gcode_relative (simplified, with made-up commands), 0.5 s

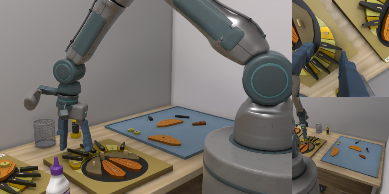R 453 419 69, 8 9 -99, 64 76 12, 70. Base. Camera -544 662 472, 86 -46 -24, -47 -88 0

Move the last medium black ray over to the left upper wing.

G91 G1 X45.6 Y-99.1 Z4.0 A0.0 B-0.1 C-1.8 S75.0
